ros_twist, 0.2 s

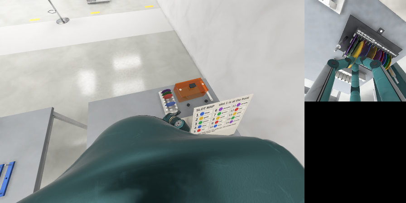R 245 -164 956, 4 17 -98, -100 4 -3, 0, tips 0 -10 152, 6 4 151, -6 3 152. Base. Camera 91 -18 1720, 44 -13 -89, -28 -96 0

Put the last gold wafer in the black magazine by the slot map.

twist: {linear: {x: 0.000, y: -0.002, z: -0.105}, angular: {x: 0.00, y: 0.00, z: 0.00}}
gripper: {position: 0.000}
thumb: {thumb_x: 0.000, thumb_y: 0.000, thumb_z: 0.000}
index: {index_x: 0.000, index_y: 0.000, index_z: 0.000}
middle: {middle_x: 0.000, middle_y: 0.000, middle_z: 0.000}
cmd_vel: {linear: {x: 0.000, y: 0.000}, angular: {z: 0.00}}
